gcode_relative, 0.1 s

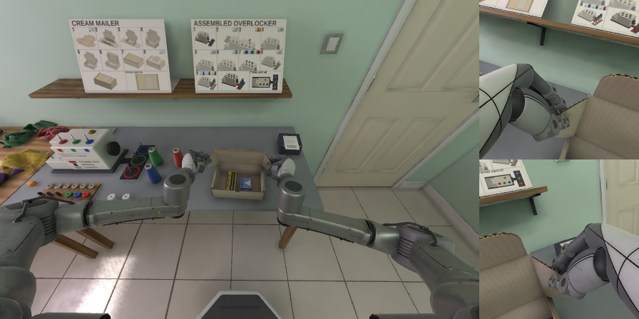R 624 -130 921, 66 43 -61, 68 -69 25, 0, tips 17 43 134, 25 57 135, 10 56 135, -11 53 131. L 642 138 921, 59 -53 -61, -78 -58 -24, 0, tips 17 -43 133, 25 -57 135, 7 -56 134, -12 -53 131. Base. Head 0 46. Camera 136 0 1449, 69 0 -72, 0 -100 0

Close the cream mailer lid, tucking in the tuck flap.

T1 G91 G1 X0.0 Y0.0 Z0.0 A0.0 B0.0 C0.0 S0.4
T2 G91 G1 X0.0 Y0.0 Z0.0 A0.0 B0.0 C0.0 S0.3
